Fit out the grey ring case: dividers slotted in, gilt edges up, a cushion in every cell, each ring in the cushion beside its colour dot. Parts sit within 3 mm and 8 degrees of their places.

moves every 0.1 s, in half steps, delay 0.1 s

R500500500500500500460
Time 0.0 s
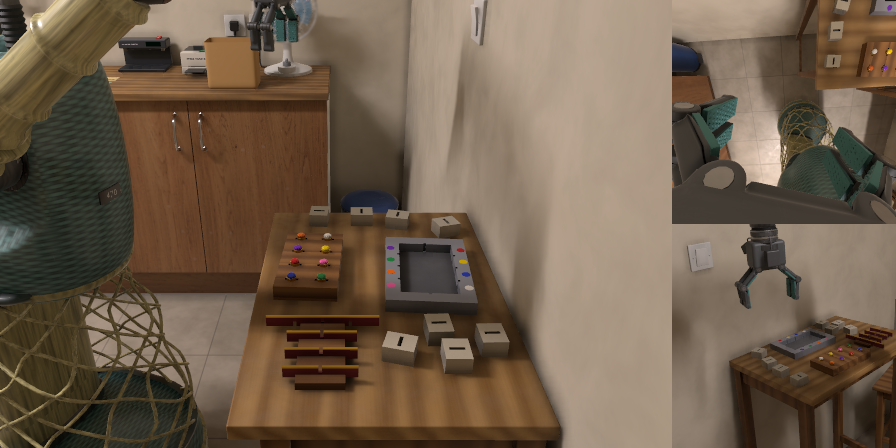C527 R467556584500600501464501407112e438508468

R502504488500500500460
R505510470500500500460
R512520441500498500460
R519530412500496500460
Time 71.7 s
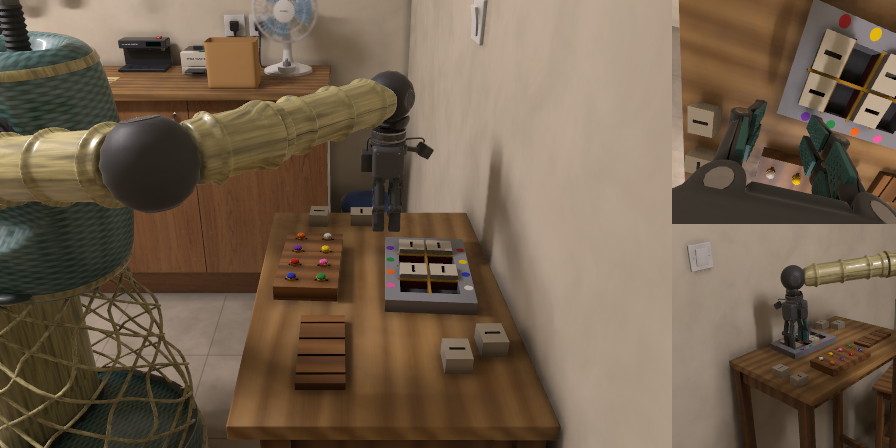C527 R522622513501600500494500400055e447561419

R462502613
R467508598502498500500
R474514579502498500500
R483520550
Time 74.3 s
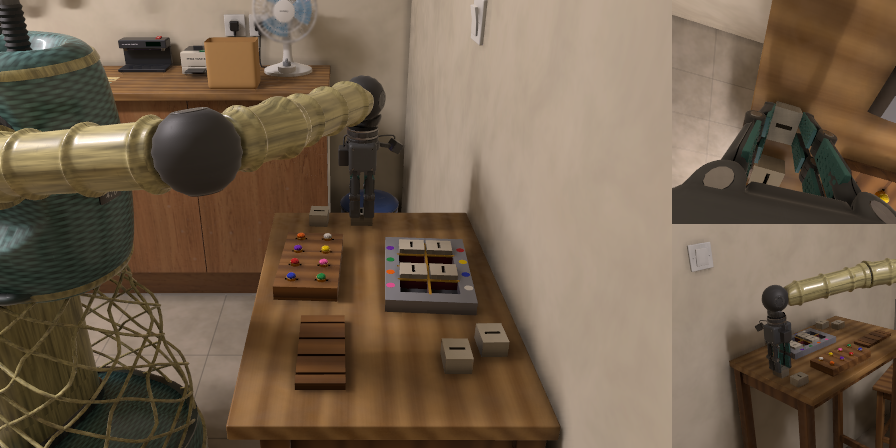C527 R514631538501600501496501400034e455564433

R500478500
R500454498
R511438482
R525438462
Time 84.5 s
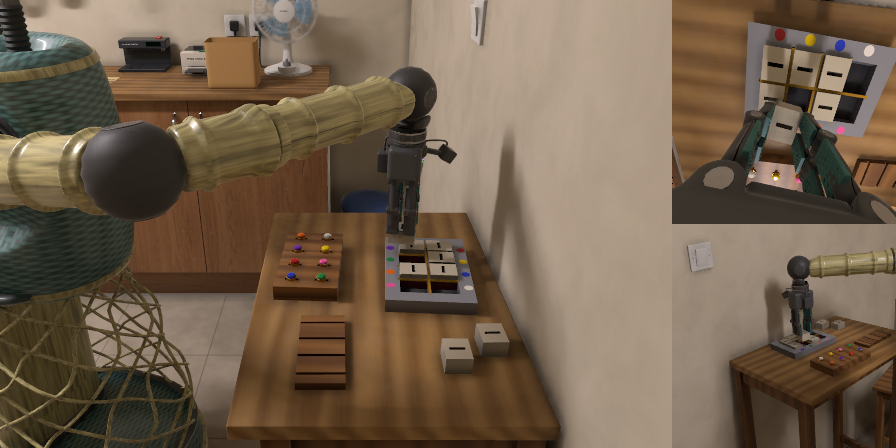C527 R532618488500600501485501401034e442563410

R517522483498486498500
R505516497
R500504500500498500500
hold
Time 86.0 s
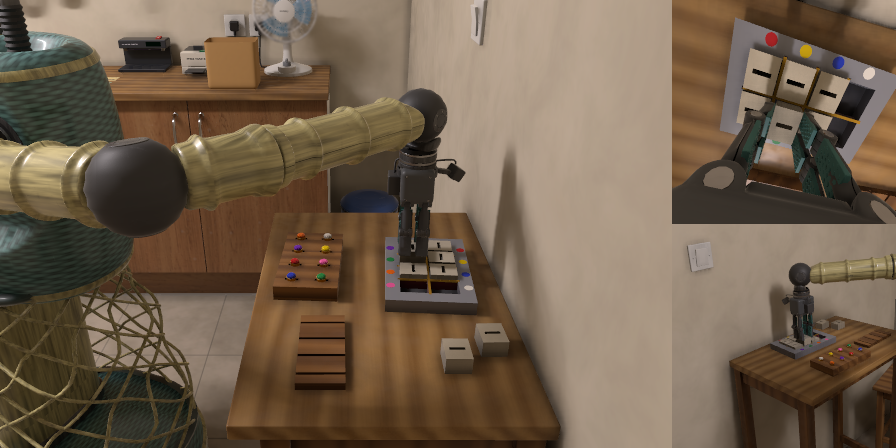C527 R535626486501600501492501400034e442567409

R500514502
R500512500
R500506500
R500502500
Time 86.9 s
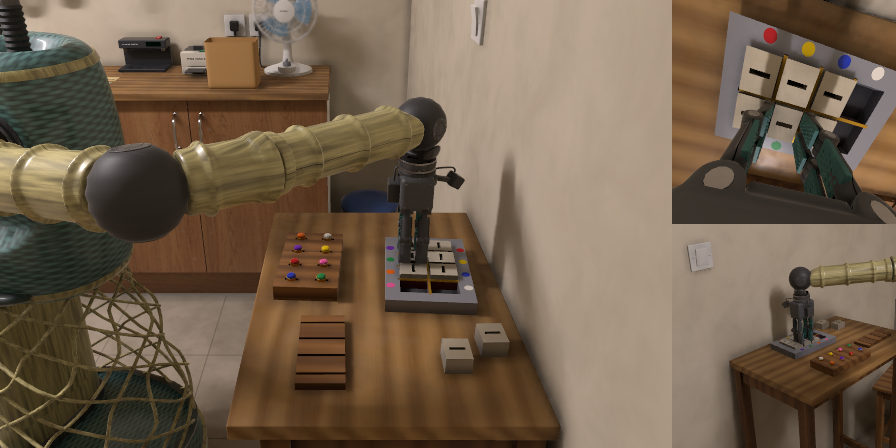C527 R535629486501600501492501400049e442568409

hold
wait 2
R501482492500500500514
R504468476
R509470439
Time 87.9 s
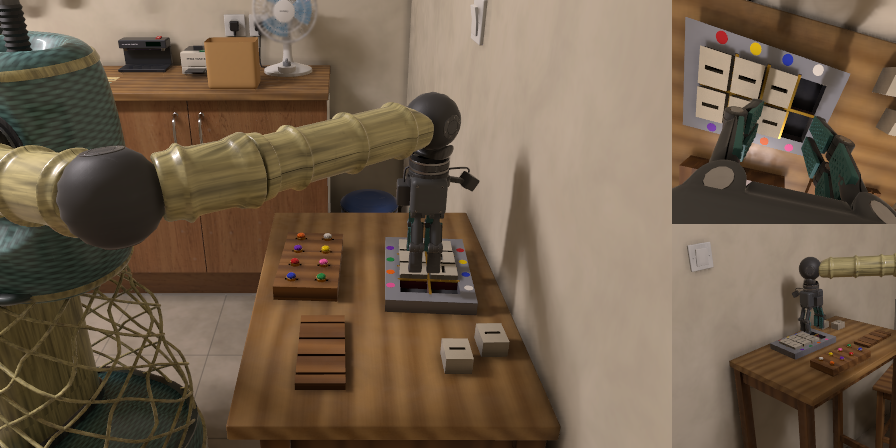C527 R537623463501600501493501400062e434568399

R517500377
R517502379498498500500
R516502385498498500500
R513506401498498500500
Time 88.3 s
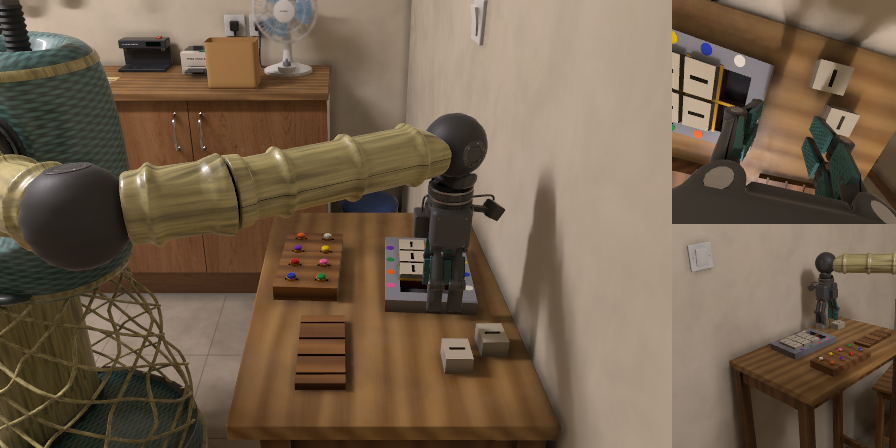C527 R541623436500600501495501400062e429569393

R511512423500498500500
R508520453
R504522478498498500500
R501514494
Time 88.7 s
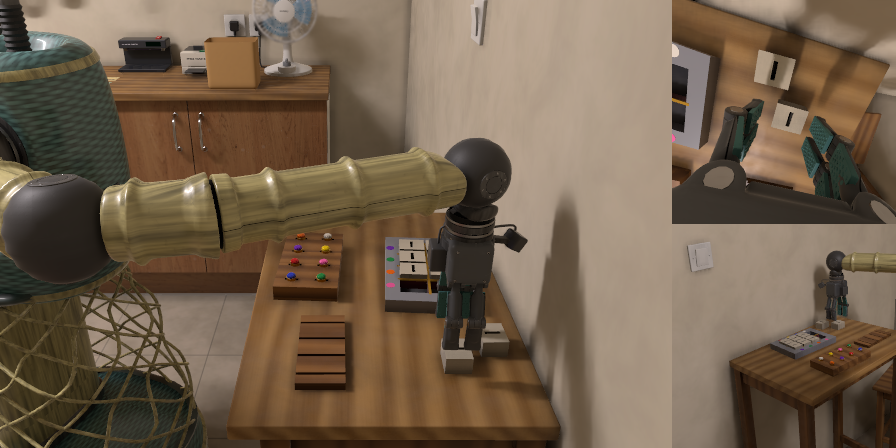C527 R543626421500600502496502400062e427571391

hold
hold
hold
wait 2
R500508500
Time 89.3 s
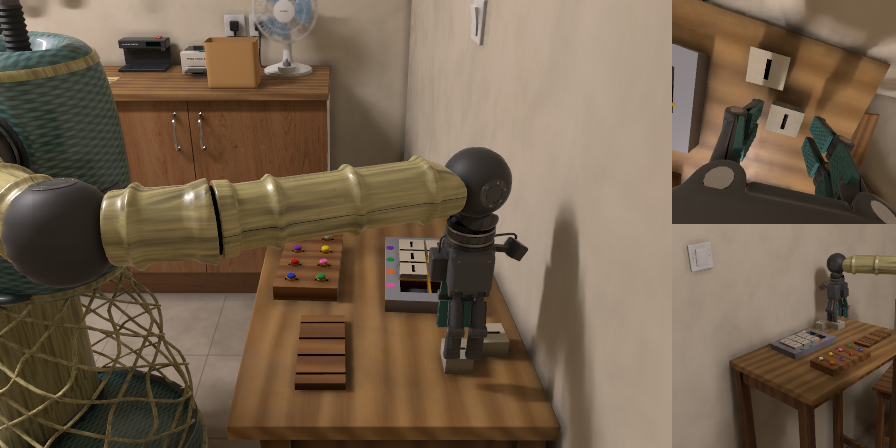C527 R543627421500600501497501400062e427571391

R500516500
R500518500
R500512500
R500506502
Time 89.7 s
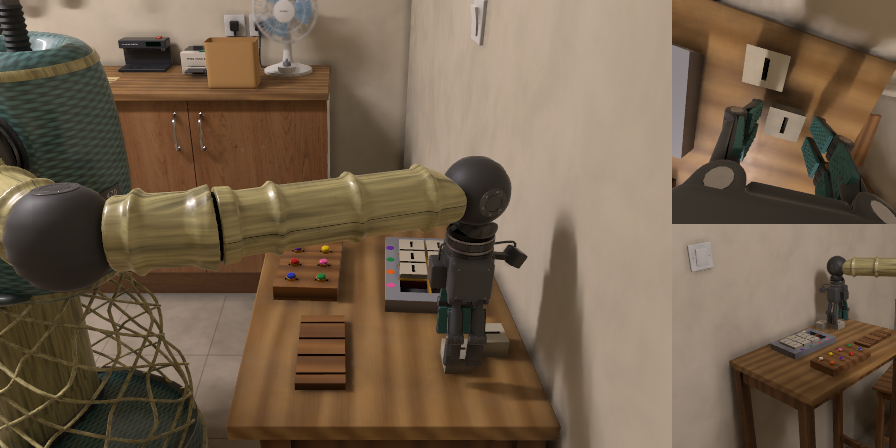C527 R543631421500600501497501400062e427573390

R500502502
hold
R500500500500500500477
hold
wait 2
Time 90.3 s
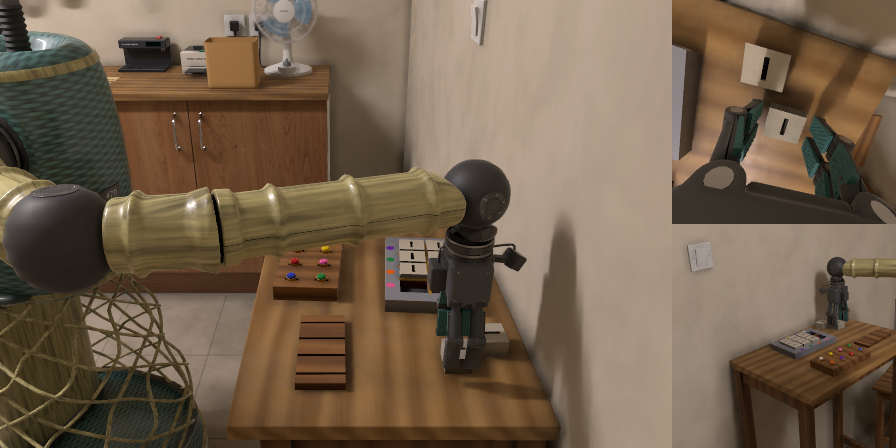C527 R543631421500600501497501400062e427573390

hold
hold
hold
hold
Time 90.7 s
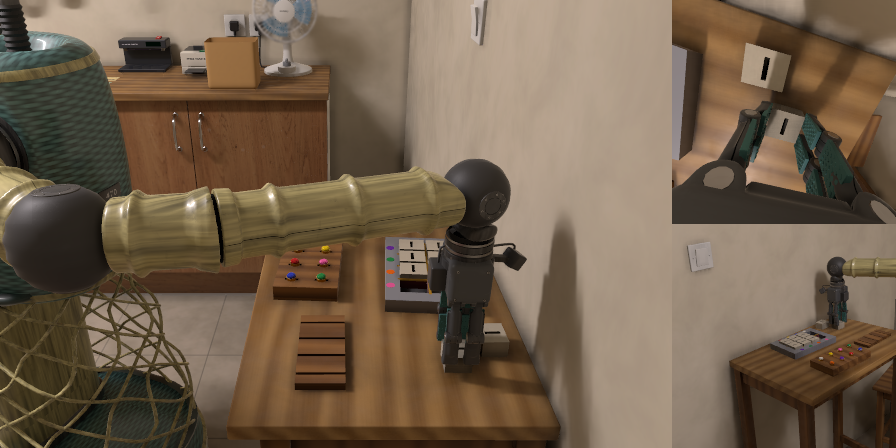C527 R543631421500600501497501400042e427573390

R500476500500500500497e498498500
R500454502
R501448508500504500500
R501454516500512500500
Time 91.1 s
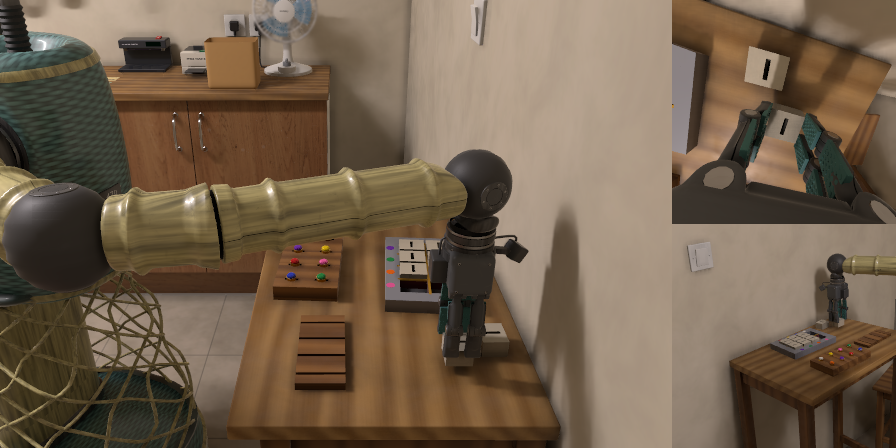C527 R543625421501600501496501400042e427571391

R501464529500526500500
R501472541500538500500
R502480549500552500500
R503488551500562500500
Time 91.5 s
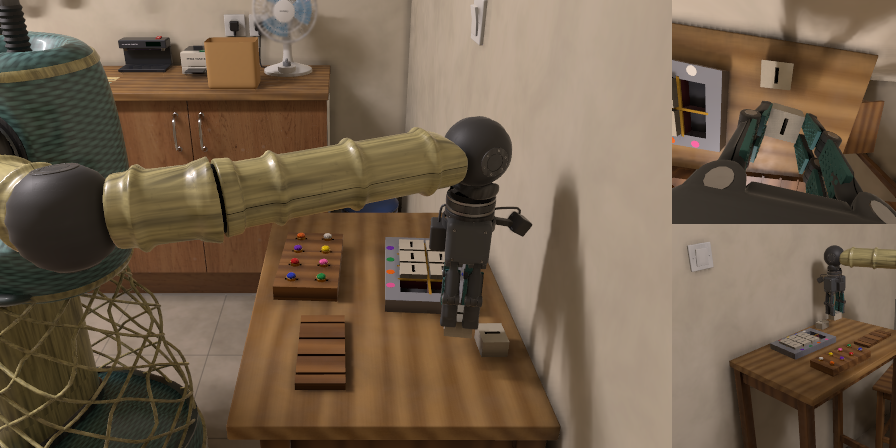C527 R543618428501600501474501403042e429566394

R505492554500566500500
R503496553500568500500
R501498553500568500500
R503500553500568500500
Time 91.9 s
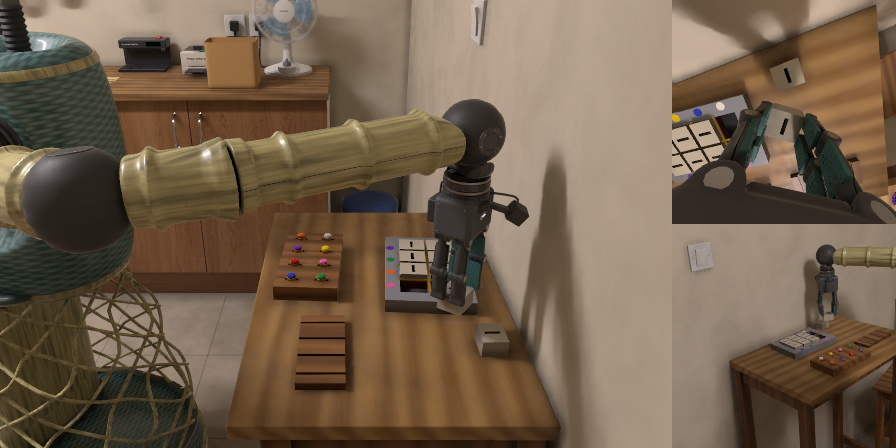C527 R544617439501600501430501428042e432563398

R503500553500568500500
R503500553500566500500
R503500555502564500500e517498521
R503504553502562500500
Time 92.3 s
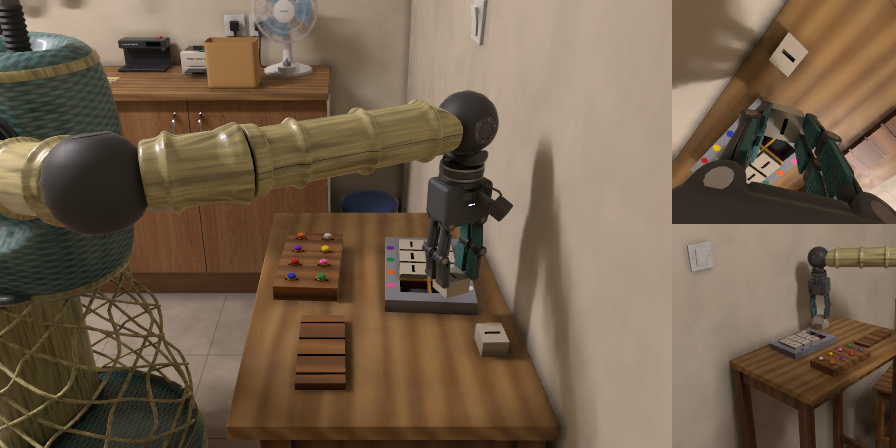C527 R545617451501600500404501471042e436561403

R503510551500552500500
R502512547500538500500
R500516533500522500500
R501520518500510500500
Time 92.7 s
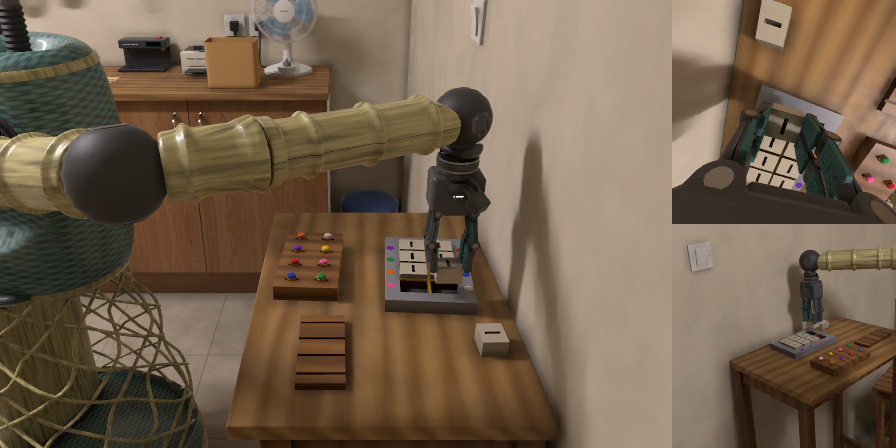C527 R546619462500600501400500506042e439561407

R501514506
R500504502
hold
hold
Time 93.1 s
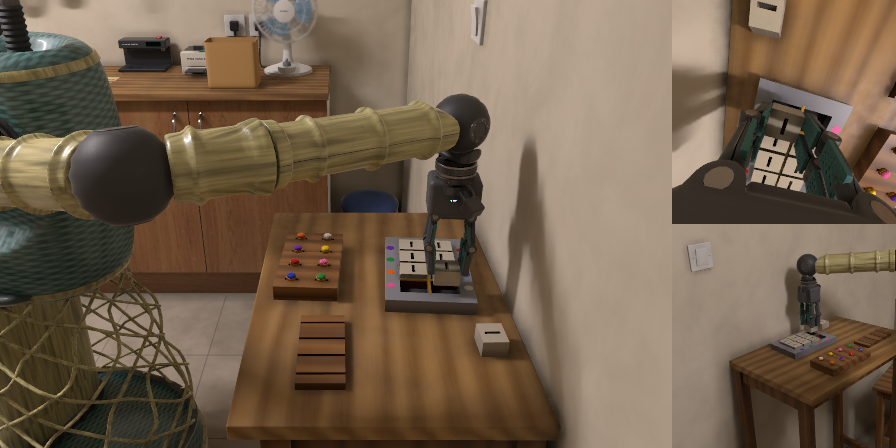C527 R546621463500600501400500509042e439562407

hold
hold
hold
R500512500
R502522500
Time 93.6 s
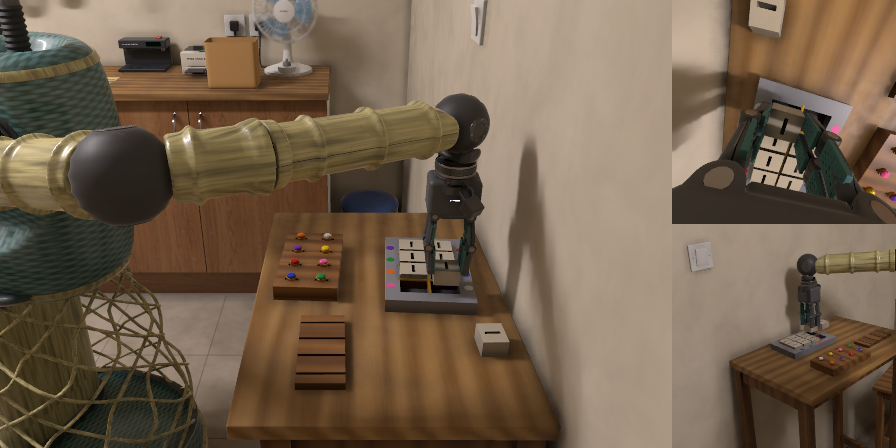C527 R546622463501600501400500508042e439562407

R502524500
R502518502
R500514502
R500514500
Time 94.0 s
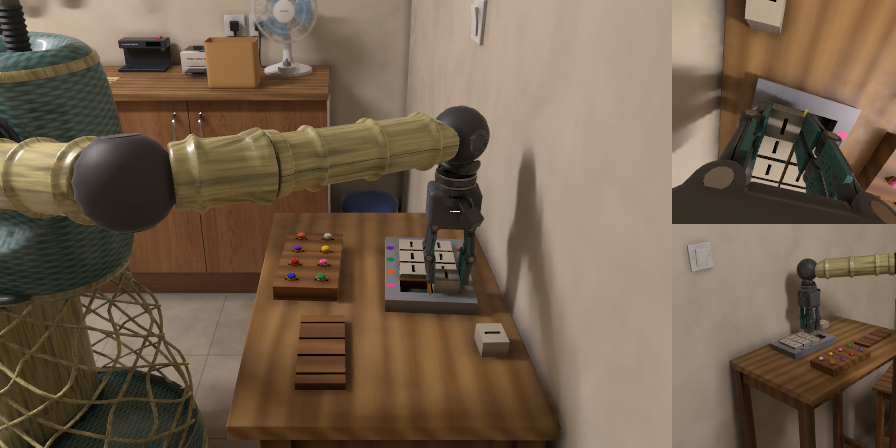C527 R546627463500600501400500508042e440564407

R500512500
R498508500
hold
hold
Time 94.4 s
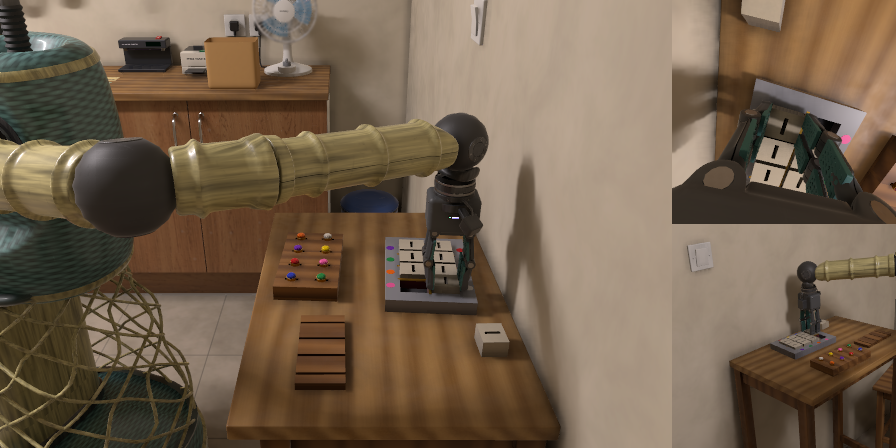C527 R546629463501600501400500508042e440565407

hold
R500498502500500500515
hold
hold
R500500500
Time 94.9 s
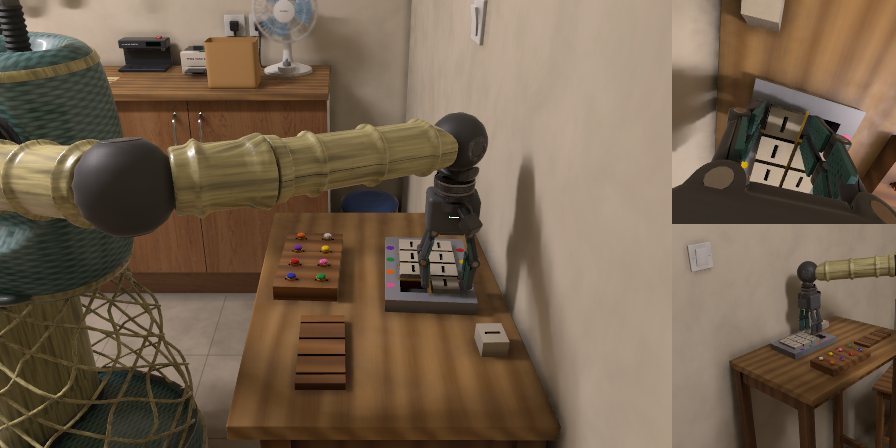C527 R546629463501600501400500508057e440565407

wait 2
R503484494
R507468481500498500497
R519468449500496500500
R531480416500494500500
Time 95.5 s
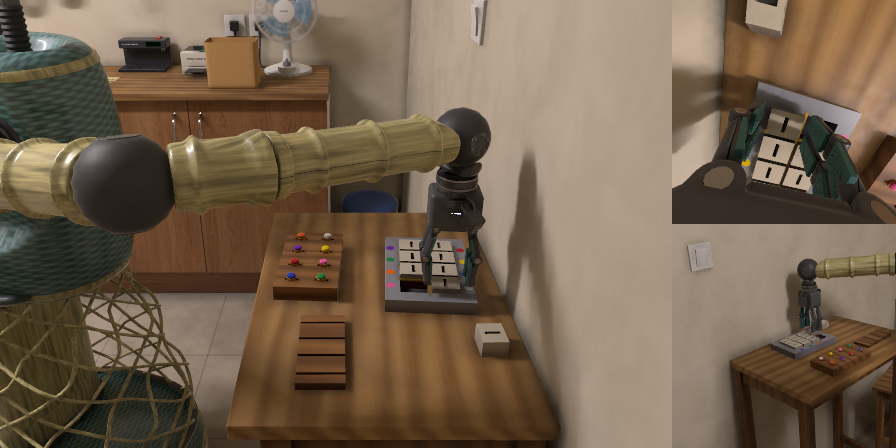C527 R547624460501600501400500507054e439564407

R538492397500492500500
R538500397500492500500
R533508414498492500500
R526514433498492500500
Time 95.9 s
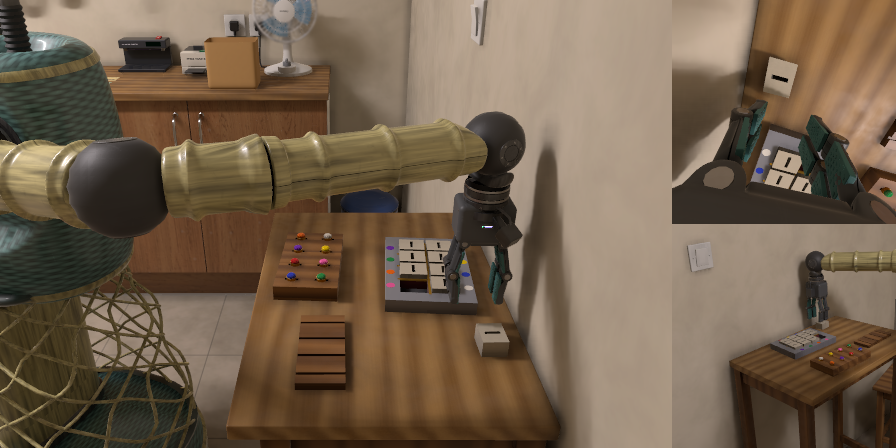C527 R555623438500600501400500502054e440566406

R517520460498494498500
R508522479498496498500
R501514494
hold
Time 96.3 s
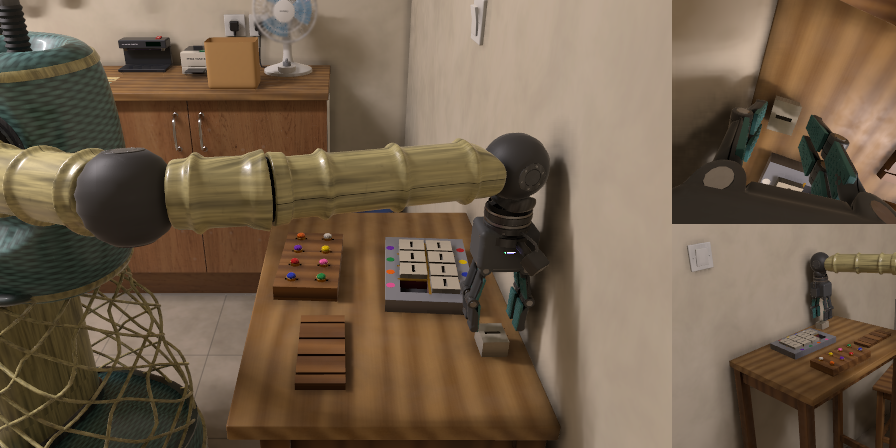C527 R558627430500600501400501498054e440569406

hold
hold
hold
hold
hold
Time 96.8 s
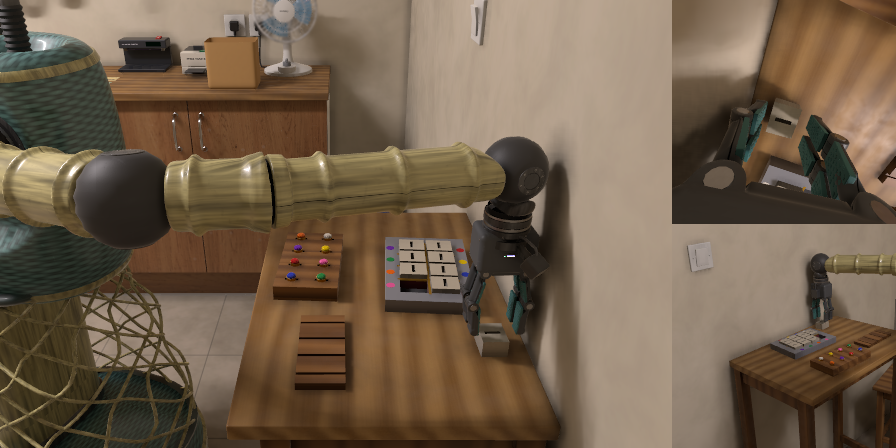C527 R558627430501600500400501498054e440569406

R502508500500502500500
R502518500
R502520500500502500500
R500512500
R498506500
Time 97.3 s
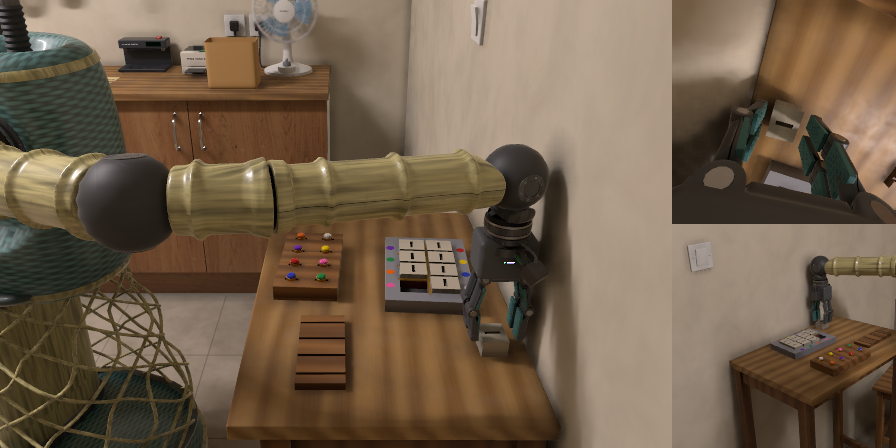C527 R558631430501600501400501499054e440570406

hold
R500502502
R502500502500500500478
hold
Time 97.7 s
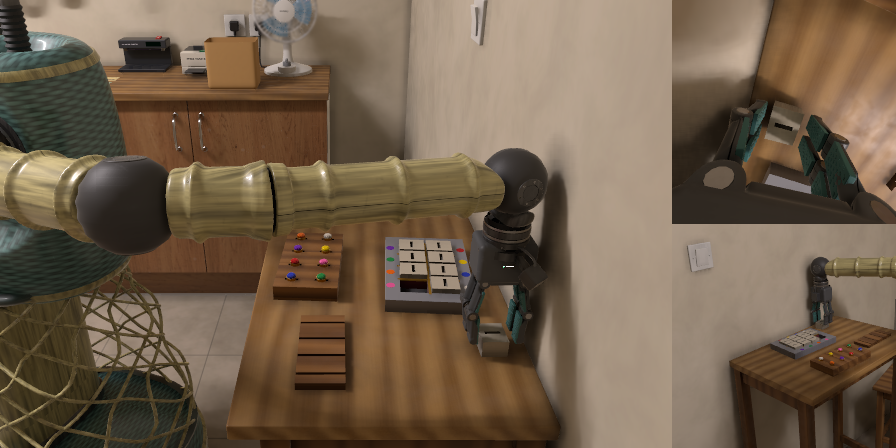C527 R558631430501600501400501499053e440571406

R500500500
hold
hold
hold
R500478500500500500496
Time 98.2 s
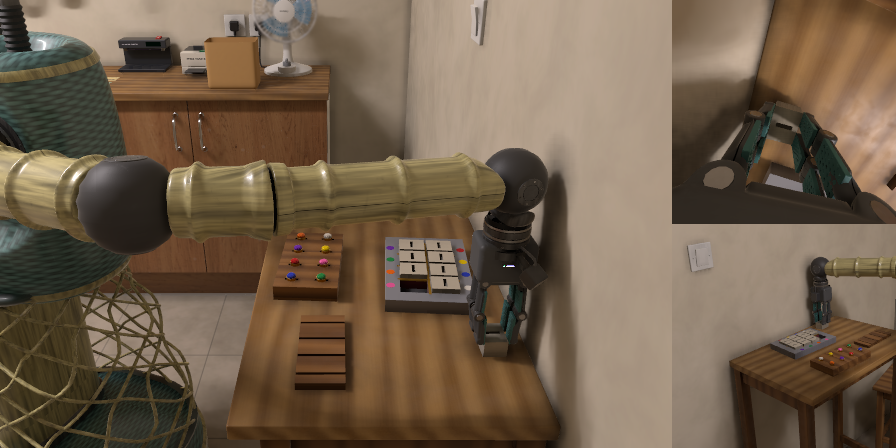C527 R558631430501600501400501499035e440571406

R498454502
R492442509500494500500
R487448518500484500500
R481462529500468502500
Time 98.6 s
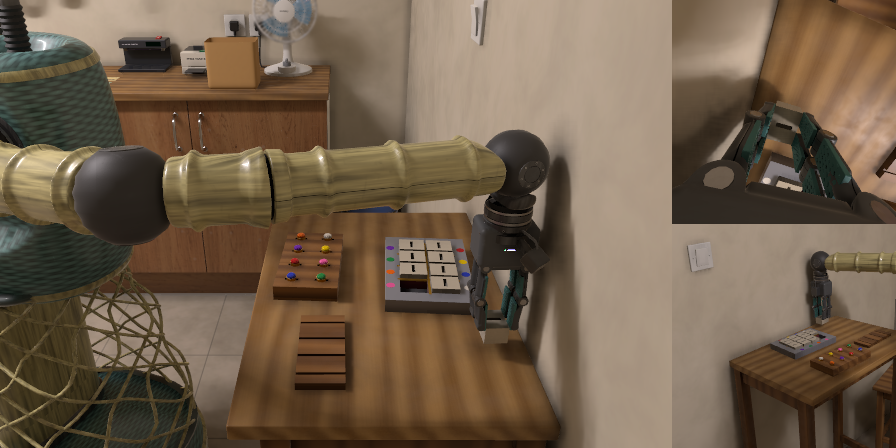C527 R557622431501600501400501496034e439565406

R473472538500454502500
R466482545500442500500
R463490546500436500500e483502479
R463496548502432502500
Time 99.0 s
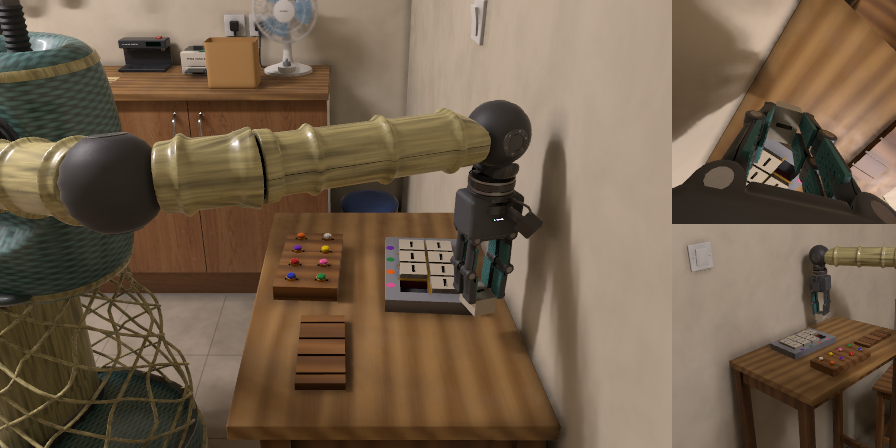C527 R551617440501600500409501459034e436563403

R465500549502430502500
R465500549500432500500
R463498548500432500500
R463500548502432502500
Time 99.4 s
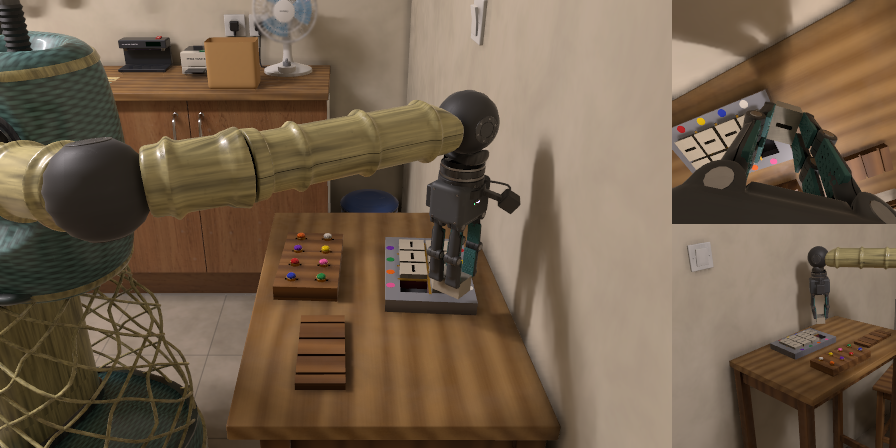C527 R543616451501600500441501419034e434563400

R465504549502434502500
R465510547500444500500
R468514543500458500500
R476520530500474502500
